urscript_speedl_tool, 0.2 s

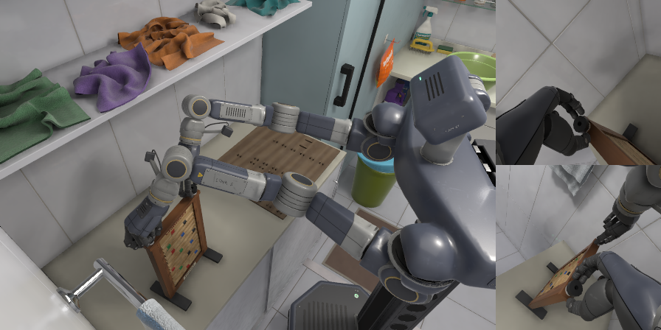R -162 712 625, 0 100 0, -32 0 -95, 32, tips 15 23 124, 24 71 125, 6 70 125, -10 40 66, -21 39 59. L -254 711 456, 0 100 0, 79 0 62, 33, tips 15 -23 124, 24 -70 126, 7 -70 125, -10 -41 65, -21 -39 59. Base. Camera 1852, 0 70 71, 100 0 0

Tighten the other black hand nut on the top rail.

speedl(in_tool([0.000, 0.000, 0.000, 0.00, 0.00, 0.00]), a=5) # right
rq_move(193) # right
set_thumb([0.000, 0.000, 0.000]) # right
set_index([0.004, -0.005, 0.000]) # right
set_middle([0.000, -0.009, 0.000]) # right
set_ring([0.000, 0.000, 0.000]) # right
set_little([0.000, 0.000, 0.000]) # right
speedl(in_tool([0.003, 0.001, 0.002, 0.00, 0.00, 0.00]), a=5) # left
rq_move(195) # left
set_thumb([0.000, 0.000, 0.000]) # left
set_index([0.000, 0.006, 0.000]) # left
set_middle([0.000, 0.005, 0.000]) # left
set_ring([0.000, 0.000, 0.000]) # left
set_little([0.000, 0.000, 0.000]) # left
set_base([0.000, 0.000, 0.00])
